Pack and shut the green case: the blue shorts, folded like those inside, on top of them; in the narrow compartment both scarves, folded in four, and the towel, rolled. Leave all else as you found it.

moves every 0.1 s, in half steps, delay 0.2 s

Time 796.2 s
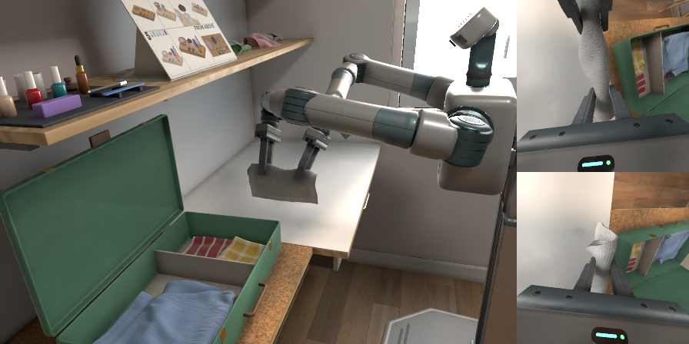C522 R523640564454585473460453421032e593561655 L494640579484588456460454421033e524566527

B501506502
B501507502
B502508502
B502509502
B501510503
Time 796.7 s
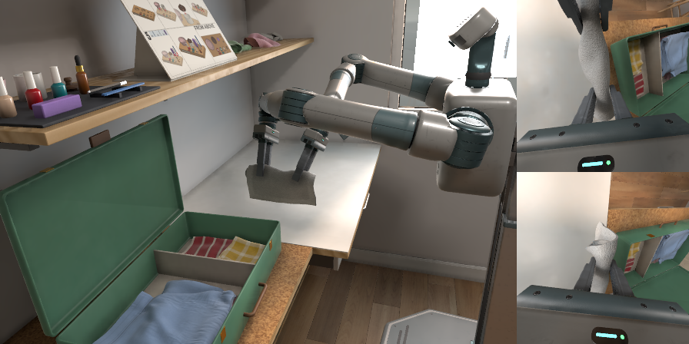C522 R521640561454585473460453421032e591561653 L492640576484588456460454421033e523566524

B501510503
B502510503
B502510502
B502510502
B501510502
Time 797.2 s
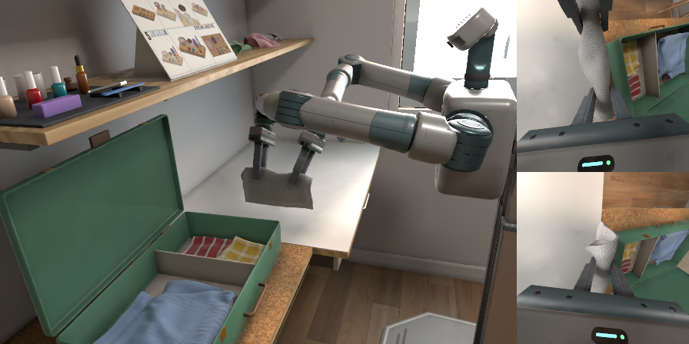C522 R518639556454585473461453421032e586561648 L488640570484588456461454420033e520566519

B501509503
B501507502
B501506502
B501505501
hold
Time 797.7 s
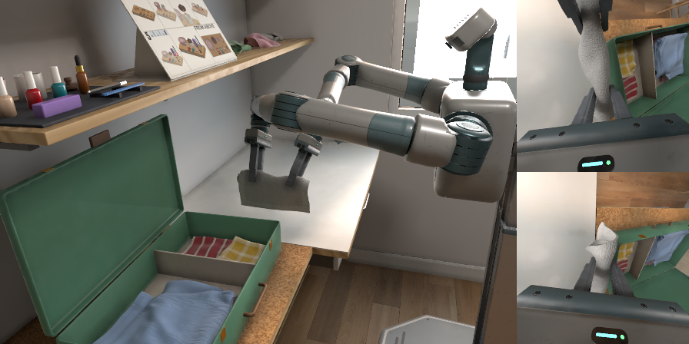C522 R515640551454585472462453420032e582561643 L485640565485589456462454420033e517566513

B500501500
hold
B500502501
B501504501
B501505501
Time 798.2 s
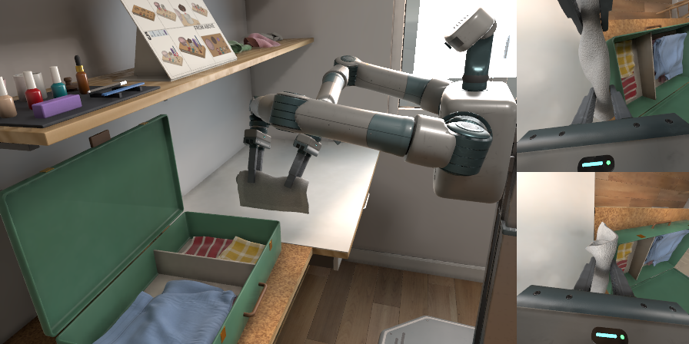C522 R514640550455585472462453420032e581561642 L485640564485588456462454420033e516566512

B501506501
B501507502
B502509502
B502509502
B501510502
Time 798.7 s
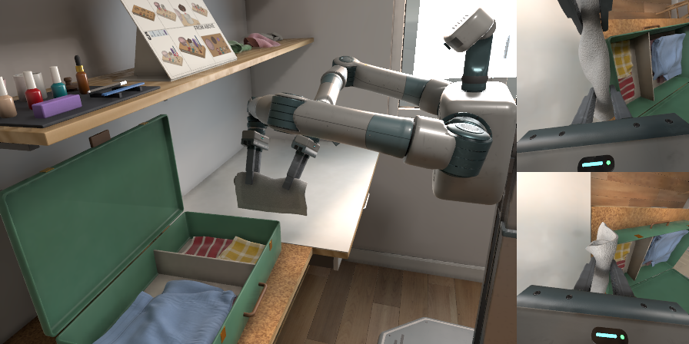C522 R512640546455585472462453420032e579561639 L483640560485588456462454420033e515566509

B501510503
B502511503
B502510503
B501510502
B501509502
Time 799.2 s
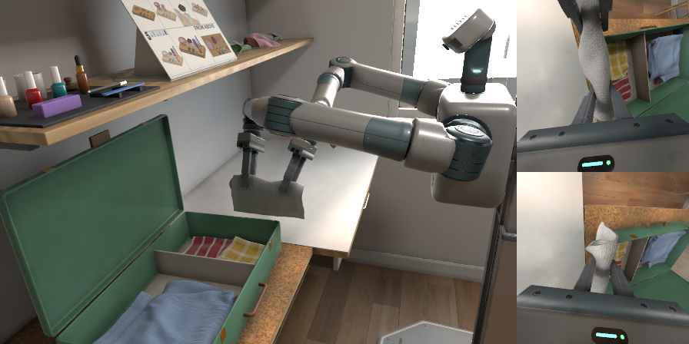C522 R509639540455585472463453420032e575561634 L479640554485588456463454420033e512566503

B502508502
B502507502
B501506502
B500505501
hold
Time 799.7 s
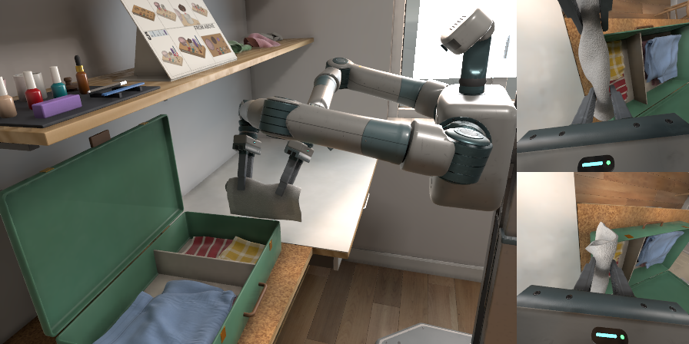C522 R506640536455585471464453419032e571561630 L476640549486588456464454419033e509566498

B500502500
hold
B501502501
B501503501
B501505501
